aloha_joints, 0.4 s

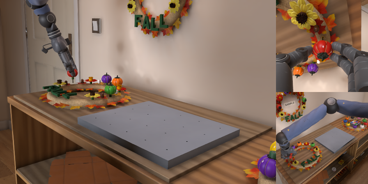R joints 99 -14 -123 57 -75 4 118, 932 175 115, 29 -27 -92, 72 69 3, 42, tips 0 -33 177, 15 32 178, -15 31 178. Torso joints 748. Camera -162 -802 372, 85 47 -24, 49 -87 3
[1.726, -0.246, -2.140, 0.997, -1.301, 0.073, 2.065, 0.27, 0.000, -0.033, 0.177, 0.015, 0.032, 0.178, -0.015, 0.031, 0.178, 0.748]

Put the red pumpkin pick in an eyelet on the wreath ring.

[1.712, -0.246, -2.146, 0.988, -1.293, 0.065, 2.060, 0.17, 0.000, -0.028, 0.175, 0.015, 0.027, 0.177, -0.015, 0.027, 0.178, 0.748]
